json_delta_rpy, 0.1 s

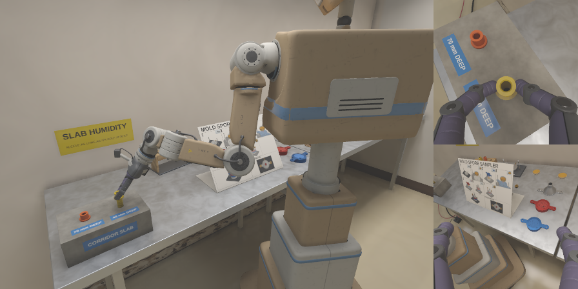R 302 -296 435, 27 76 -58, 80 -52 -30, 126, tips 0 -74 146, 0 74 147. L 11 709 142, -2 61 -79, 100 2 -1, 18, tips 0 18 146, 0 -16 146. Base. Camera -716 461 584, 92 -11 -37, -12 -99 -1

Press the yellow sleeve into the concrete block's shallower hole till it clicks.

{"left": {"position": {"x": 0.7, "y": -0.1, "z": -1.1}, "grip": 0.02}}
